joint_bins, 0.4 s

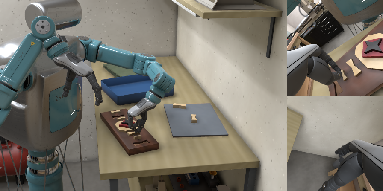R joints 98 60 -33 114 79 -115 42, 462 -329 1154, 0 0 -100, 100 0 0, 96, tips 15 -12 123, 21 106 124, 4 106 125. L joints 90 15 -79 72 113 -85 -76, 484 9 885, 0 0 -100, 67 74 0, 0, tips 16 -40 122, 18 -51 123, 6 -44 73. Torso joints 221. Base. Camera 1051 -1198 1588, -38 84 -38, 91 41 1

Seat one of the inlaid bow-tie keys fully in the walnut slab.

128 128 128 128 128 128 128 255 128 128 128 128 128 128 128 128 128 126 128 128 128 127 129 127 0 126 142 134 125 113 134 128 128 131 128 128 128 128
